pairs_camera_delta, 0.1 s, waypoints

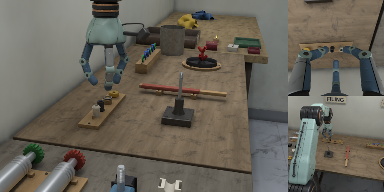R -89 -37 894, -2 94 33, -72 21 -66, 43, tips 0 -29 147, 25 15 147, -25 15 147. Camera 1168, 4 -94 -34

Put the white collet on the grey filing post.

position x=-16 y=+25 z=-7 rotation rx=-0.1 ry=-0.1 rz=+0.4 grip=-1 thumb thumb_x=+0 thumb_y=+0 thumb_z=+0 index index_x=+0 index_y=+0 index_z=+0 middle middle_x=+0 middle_y=+0 middle_z=+0
